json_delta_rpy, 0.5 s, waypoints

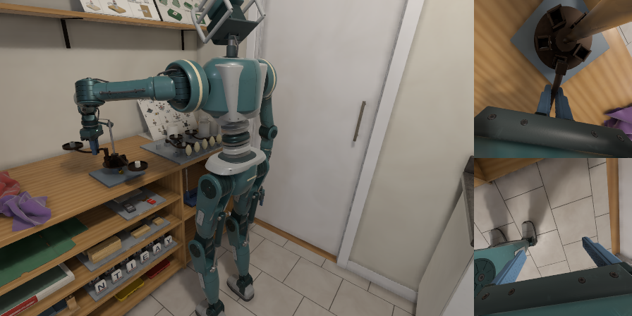R 83 -329 482, 0 0 -100, 0 -100 0, 110. L 536 380 922, 0 0 -100, -65 76 0, 10. Base. Camera -705 787 1421, 60 -69 -41, -74 -67 5

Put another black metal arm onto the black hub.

{"left": {"position": {"x": -0.2, "y": -0.1, "z": -13.0}, "rotation": {"roll": 0.1, "pitch": -0.2, "yaw": 0.0}, "grip": 0.00}}
